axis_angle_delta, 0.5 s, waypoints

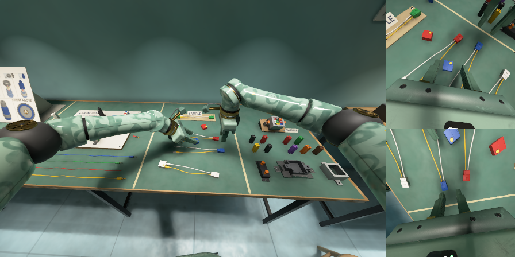R 543 -180 85, -1 0 -100, 99 -13 -1, 26. L 582 -48 50, 17 -69 -70, -97 -25 1, 50. Base. Camera 176 -9 507, 71 -7 -70, -10 -99 0

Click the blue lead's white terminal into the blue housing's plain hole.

right position: 0.0 0.0 0.0
left position: 0.2 -0.1 -0.2; rotation: -0.03 -0.07 1.00 0.7
base: 0.0 0.0 0.0
